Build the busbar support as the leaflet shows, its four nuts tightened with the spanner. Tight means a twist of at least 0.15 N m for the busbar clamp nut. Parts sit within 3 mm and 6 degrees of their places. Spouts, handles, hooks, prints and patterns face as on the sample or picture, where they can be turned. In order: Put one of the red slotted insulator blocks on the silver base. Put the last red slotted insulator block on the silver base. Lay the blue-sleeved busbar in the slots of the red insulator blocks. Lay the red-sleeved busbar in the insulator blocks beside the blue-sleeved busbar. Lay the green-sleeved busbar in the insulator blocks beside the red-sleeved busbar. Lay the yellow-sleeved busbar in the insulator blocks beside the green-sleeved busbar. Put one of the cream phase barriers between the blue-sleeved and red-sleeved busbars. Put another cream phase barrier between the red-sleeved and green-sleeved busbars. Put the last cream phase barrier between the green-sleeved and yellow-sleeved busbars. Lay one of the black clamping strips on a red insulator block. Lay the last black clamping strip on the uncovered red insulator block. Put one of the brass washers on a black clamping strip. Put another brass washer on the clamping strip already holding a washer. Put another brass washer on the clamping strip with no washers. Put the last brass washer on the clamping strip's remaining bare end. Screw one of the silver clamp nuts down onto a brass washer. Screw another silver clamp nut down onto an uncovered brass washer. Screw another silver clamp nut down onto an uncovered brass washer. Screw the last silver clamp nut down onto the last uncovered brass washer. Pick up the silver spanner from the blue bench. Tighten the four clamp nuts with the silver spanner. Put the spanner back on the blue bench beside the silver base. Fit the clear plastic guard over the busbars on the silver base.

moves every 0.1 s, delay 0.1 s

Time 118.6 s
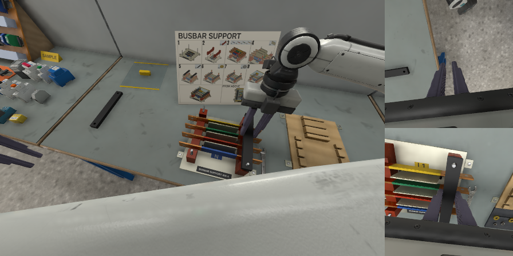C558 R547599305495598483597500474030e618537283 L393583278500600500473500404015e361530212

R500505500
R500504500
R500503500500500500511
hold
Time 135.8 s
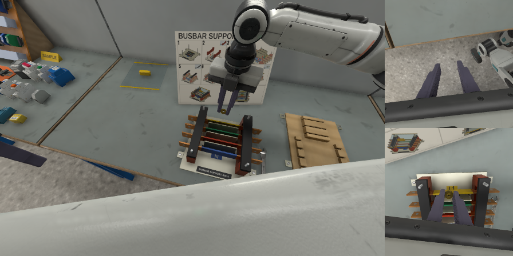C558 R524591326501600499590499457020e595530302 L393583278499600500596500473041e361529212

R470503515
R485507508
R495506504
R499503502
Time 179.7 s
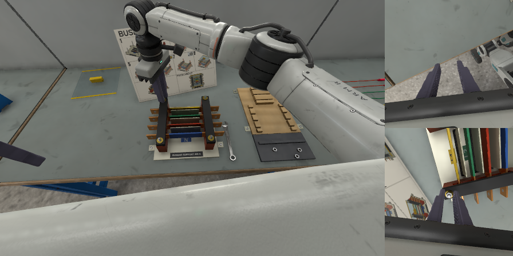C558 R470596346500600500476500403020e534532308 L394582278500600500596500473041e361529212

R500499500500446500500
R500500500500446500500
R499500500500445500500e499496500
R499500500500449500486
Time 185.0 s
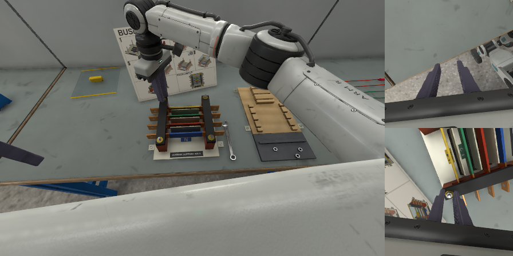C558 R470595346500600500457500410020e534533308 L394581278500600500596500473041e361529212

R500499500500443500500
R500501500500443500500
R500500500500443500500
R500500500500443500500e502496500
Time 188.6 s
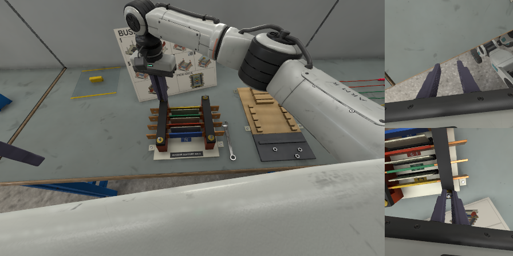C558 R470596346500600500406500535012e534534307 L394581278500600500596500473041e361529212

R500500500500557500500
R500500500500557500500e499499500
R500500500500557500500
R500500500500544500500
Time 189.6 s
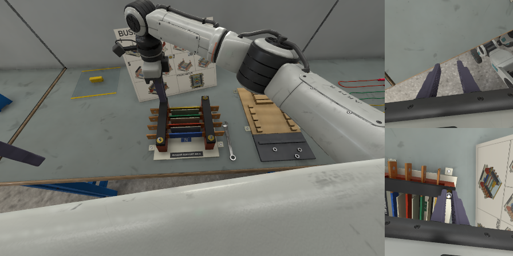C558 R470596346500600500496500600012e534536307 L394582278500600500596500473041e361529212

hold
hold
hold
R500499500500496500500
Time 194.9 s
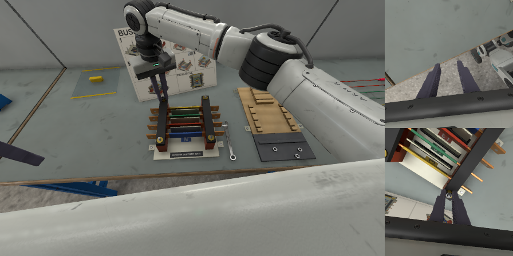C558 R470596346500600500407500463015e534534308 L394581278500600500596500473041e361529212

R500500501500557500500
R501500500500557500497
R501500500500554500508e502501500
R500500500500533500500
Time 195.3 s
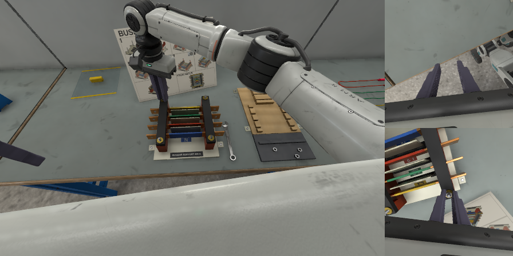C558 R470596346500600500408500538015e534535307 L394582278500600500596500473041e361529212

R501500500500511500500
R501500500500502500500
hold
hold
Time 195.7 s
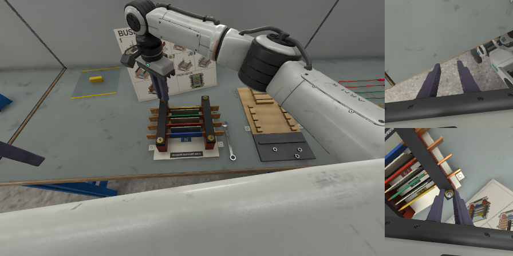C558 R470596346500600500423500564021e534535307 L394582278500600500596500473041e361529212

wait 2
R499493500
R501485499500499500500
R508479496500493500500
R518478492500486500500
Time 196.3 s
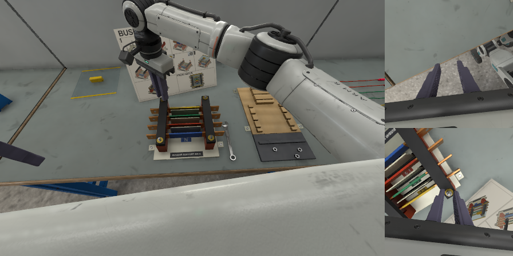C558 R470593346500600500423500563021e534533308 L394582278500600500596500473041e361529212

R534489486500474500500
R548501480500463500500e558506510
R554507477499458500500e562507505
R555508476499456499500e559507499
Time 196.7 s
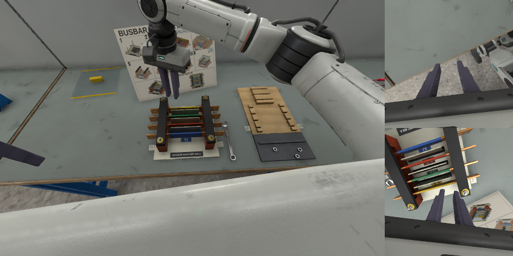C558 R484587340499600501405499530021e553533311 L394581278500600500596500473041e361529212

R554509475499456499500
R555509475499457499500
R555508476499457499500
R554508476499457499500
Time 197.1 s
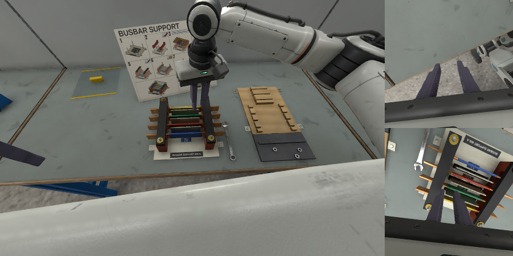C558 R508591329499600501406500465021e580537308 L394582278500600500596500473041e361529212

R554509476499457499500
R554510476499457499500
R554511477499457499500
R554512477499457499500e546497460
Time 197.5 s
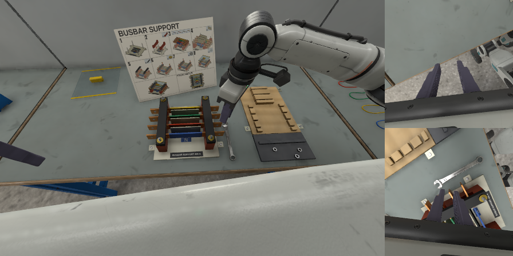C558 R531595318499600501448500415021e603538296 L394582278500600500596500473041e361529212

R553512477499457499500e544494455
R553512476499458499500e542491449
R553512476500458499500
R553512477500457499500
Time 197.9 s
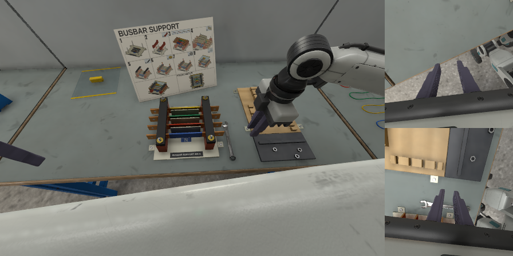C558 R552599309499600500503500400021e624536275 L394582278500600500596500473041e361529212

R553512477500457499500
R553511477500457500500
R550511478499459500500
R545510480499464499500
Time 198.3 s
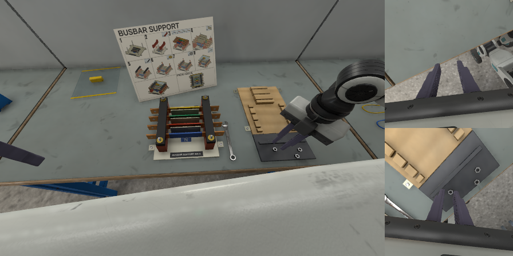C558 R578605297499600501569501428021e635529247 L394581278500600500596500473041e361529212

R532509487500474499500
R519508492500485499500
R509505497500493500500
hold
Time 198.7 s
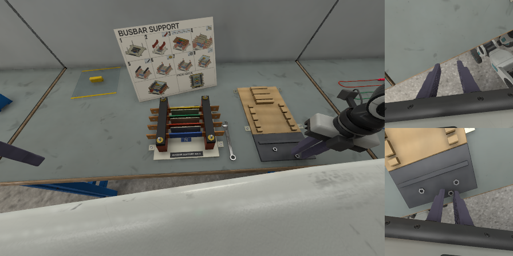C558 R593609290500600500592500460021e636523231 L394581278500600500596500473041e361529212

hold
hold
R499501500
R499504499500499500500
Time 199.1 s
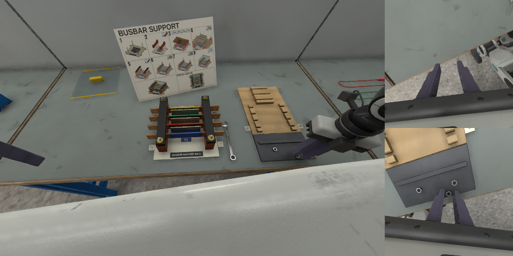C558 R594610290500600500593500462021e636523230 L394581278500600500596500473041e361529212

R499505499
R499505499500499500500
R500506500
R500506500
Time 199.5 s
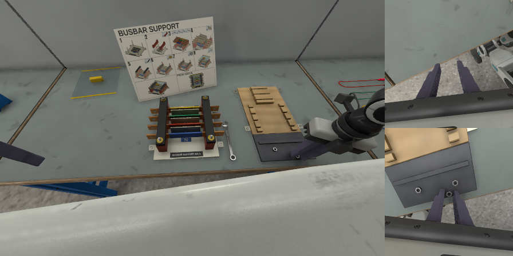C558 R593612289500600500593500464021e636523231 L394581278500600500596500473041e361529212

hold
R500501500
R500500500500500500479
hold
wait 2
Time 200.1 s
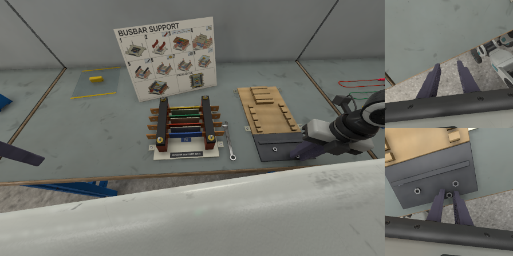C558 R593613290500600500593500464021e636523232 L394581278500600500596500473041e361529212

hold
hold
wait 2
R500493500
R498486501500499500500
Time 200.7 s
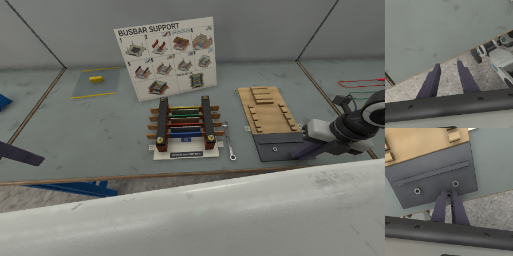C558 R593613290500600500593500464012e636523232 L394581278500600500596500473041e361529212

R484481503500493500500
R468480505500488500500
R456482507500483499500
R448485508500480500500
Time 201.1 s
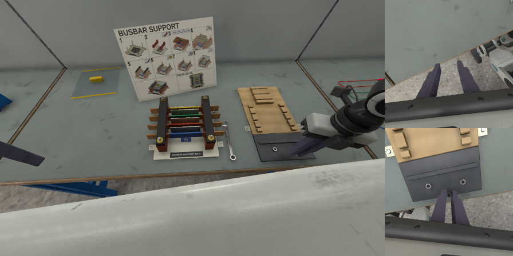C558 R586606291500600500596500473012e636525236 L394581278500600500596500473041e361529212

R445486508500479500500
R445486508499479500500e479516567
R445485507500478501500
R444485507500478501500
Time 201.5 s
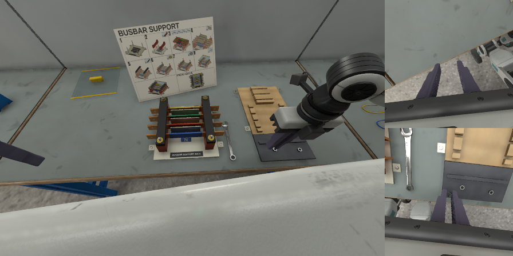C558 R563599295501600500600499504012e630533263 L393581278499600500596501473041e361529212

R444486505500479501500
R444486505500479500500
R443487505500479500500
R443489503500478501500e444496541
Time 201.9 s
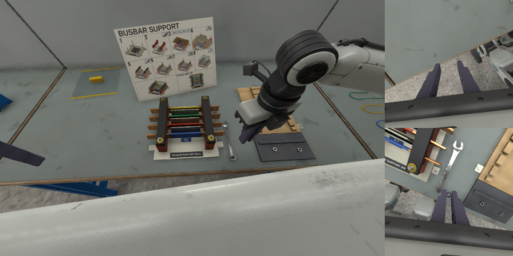C558 R538592297501600500593499537012e611537290 L394582278499600500596501473041e361529212

R443493502500478501500
R442497502500478501500
R442500502500478501500
R442500501500478501500
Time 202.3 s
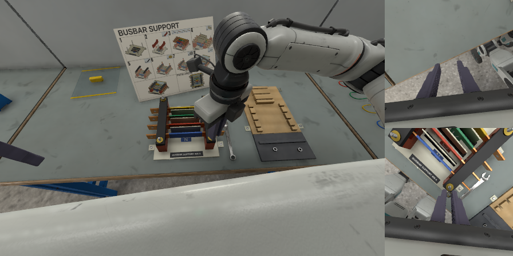C558 R513589299501600500575499566012e585535306 L394581278499600500596501473041e361529212

R442500500500478501500
R442500499500478502500
R446501499500479502500
R452502499501482501500
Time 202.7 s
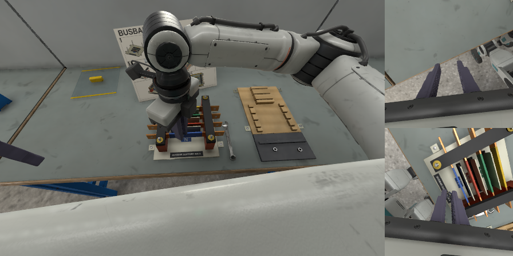C558 R487589299501600499549500587012e559534311 L394581278499600500596501473041e361529212

R467505499501488501500
R483508500500493501500
R494507501
R498503501500500501500
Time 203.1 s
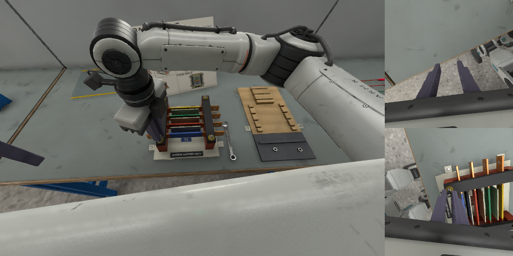C558 R472591299501600500530500595012e545534310 L394581278500600500596500473041e361529212

hold
hold
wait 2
R501501500
R501503501
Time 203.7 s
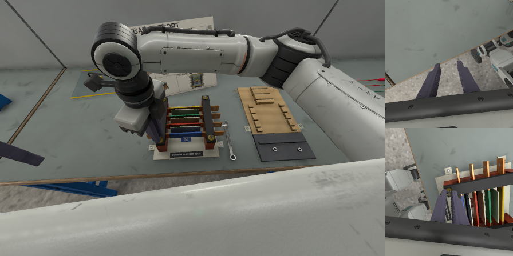C558 R471591299500600500530500595012e545535310 L394581278500600500596500473041e361529212

R501505501
R500506500
R500506500
R500505500
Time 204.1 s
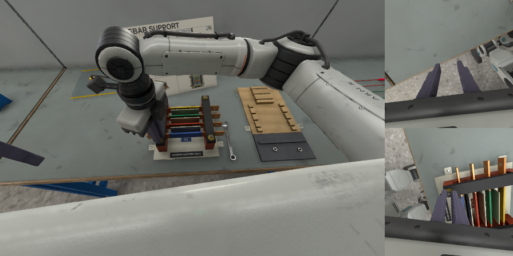C558 R472593299500600500530500595012e545536310 L394581278500600500596500473041e361529212

R500504500
hold
R500501500
hold
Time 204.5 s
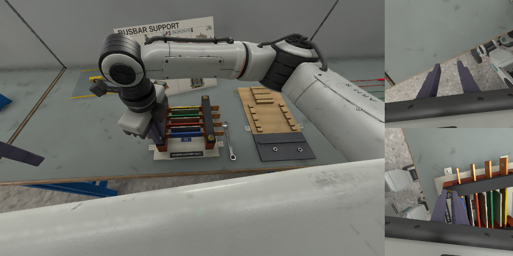C558 R471595299500600500530500595012e545537310 L394581278500600500596500473041e361529212

hold
R501500500500524500500e500499500
R501500500500548500500
R501500500500556500500
R501500500500557500500
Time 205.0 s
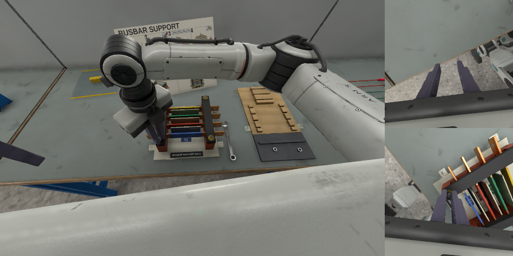C558 R472595299500600500570500571012e545537310 L394582278500600500596500473041e361529212

R501500500500557499500
R501500500500557499500e500500500
R501500500500557499500
R501500500500557499500
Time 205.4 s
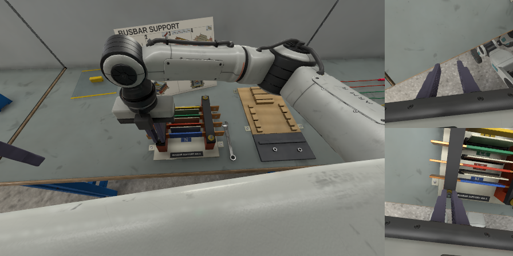C558 R471595299500600500600500492012e545539310 L394582278500600500596500473041e361529212

R501500500500557500500
R501500500500556499500e500493501
R501500500500556499500
R501500500500557500500
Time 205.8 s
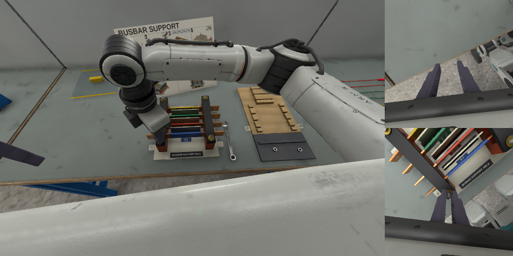C558 R471595299500600500558500419012e545539310 L394581278500600500596500473041e361529212

R501500500500557500500e500501500
R501500500500557499500
R501500500500557499500
R501500500500557500500e499503499
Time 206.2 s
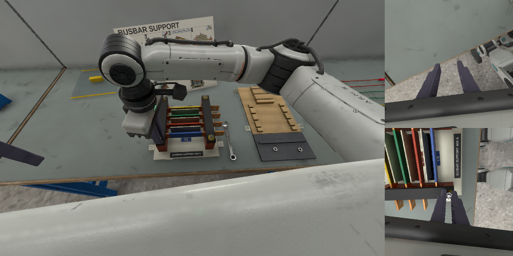C558 R471595299500600500486500401012e545539310 L394581278500600500596500473041e361529212

R501500500500557500500e501492501
R501501500500557500500
R501501500500557500500
R501501500500557500500e501502500
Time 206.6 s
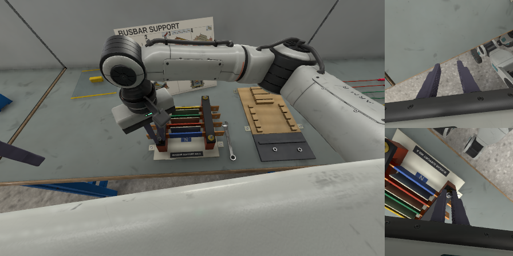C558 R471595299500600500410500457012e545538310 L394582278500600500596500473041e361529212

R501501500500557500500
R501501500500557500500
R501501500500557500500
R501501500500553500510
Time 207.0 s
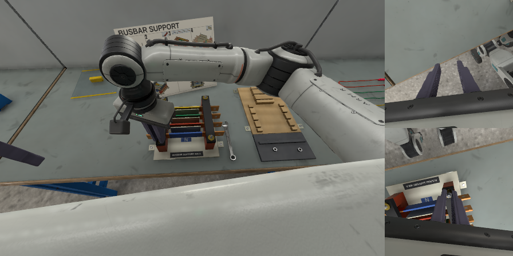C558 R472595299500600500409500542012e545540310 L394581278500600500596500473041e361529212

R501500500500532500508
R501500500500511500500
hold
hold
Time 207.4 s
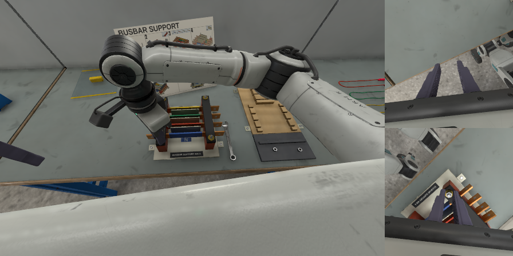C558 R472595299500600500433500574022e545542309 L394581278500600500596500473041e361529212

hold
R499500500500496500500
R500500500500477500500
R500500500500456500500
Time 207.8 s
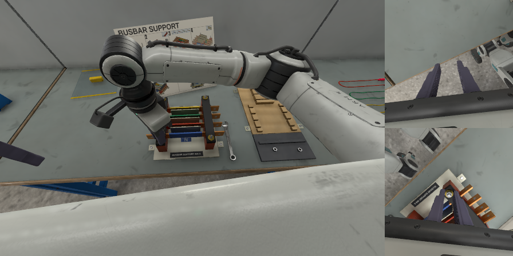C558 R472595299500600500427500569020e545542309 L394581278500600500596500473041e361529212

R500500500500447500500e500493501
R500500500500445500500
R500500500500445500500
R500500500500446500500
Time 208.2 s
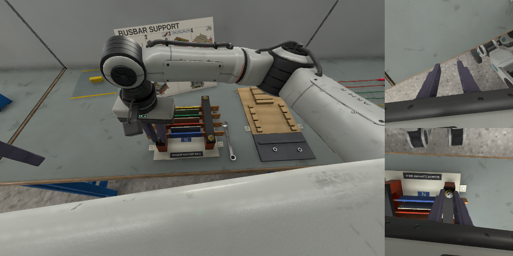C558 R472596299500600500400500496020e545540310 L394582278500600500596500473041e361529212

R500500500500446500500e500493501
R500500500500445500500
R500500500500445500500
R500500500500445500500
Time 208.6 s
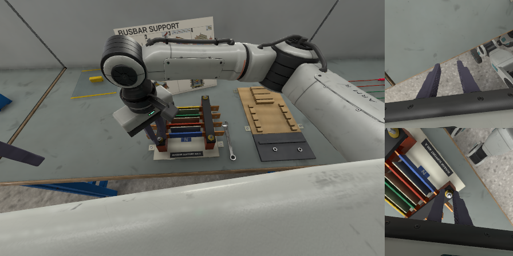C558 R472595299500600500429500430020e546537310 L394581278500600500596500473041e361529212

R500500500500446499500
R500500500500446499500
R499500500500445500500e501493501
R500500500500445500500
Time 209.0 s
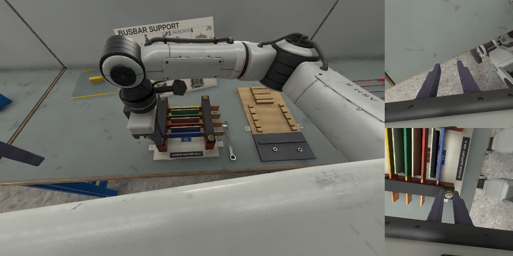C558 R472595299500600500504500400020e545537310 L394581278500600500596500473041e361529212

R500500500500446500500
R500500500500446500500
R500500500500445500500
R500500500500445500500
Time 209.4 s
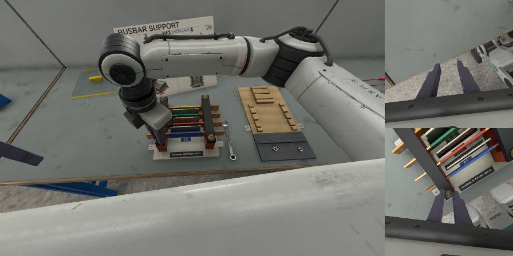C558 R472595299500600500583500445020e545534310 L394581278500600500596500473041e361529212

R500500500500446500500e500496500
R500500500500449500486
R500500500500468500500
hold
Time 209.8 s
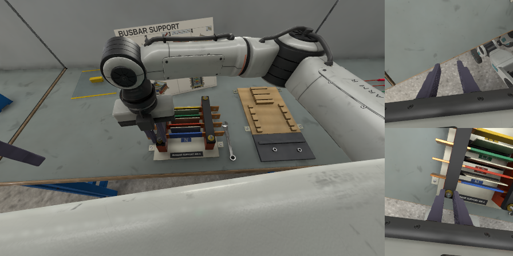C558 R472596299500600500599500513020e546534310 L394582279500600500596500473041e361529212

hold
hold
hold
R501499500500504500500
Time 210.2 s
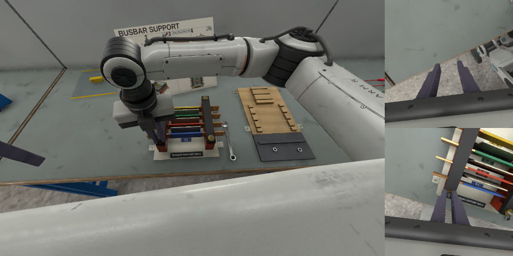C558 R471596299500600500598500522012e546534310 L394582278500600500596500473041e361529212

R501500500500523500500
R501500500500544500500
R501500500500553500500e500500500
R501500500500555500500
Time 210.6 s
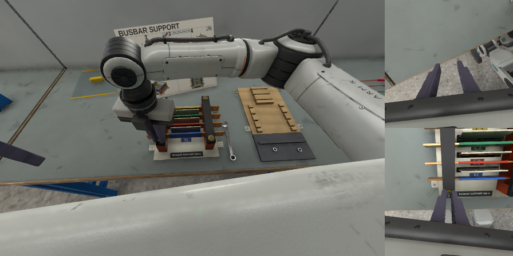C558 R472596299500600500597500477012e546535310 L394582278500600500596500473041e361529212

R501500500500555500500
R501500500500555500500
R501500500500555500500
R501500500500555500500e500501500
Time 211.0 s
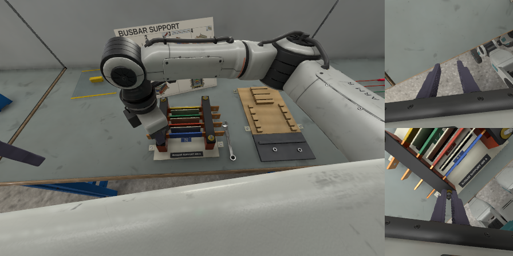C558 R471596299500600500548500413012e546536310 L394582278500600500596500473041e361529212

R501500500500556500500
R501500500500556500500
R501500500500555500500
R501500500500555500500
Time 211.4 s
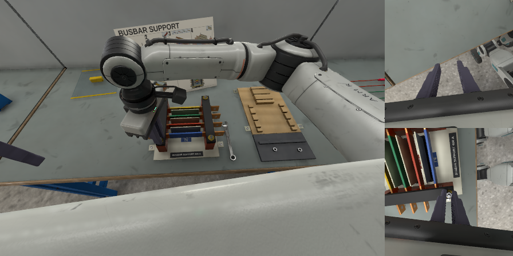C558 R471596299500600500467500406012e545537310 L394582278500600500596500473041e361529212

R501500500500555500500e500500500
R501500500500555500500
R501500500500555500500
R501500500500555500500
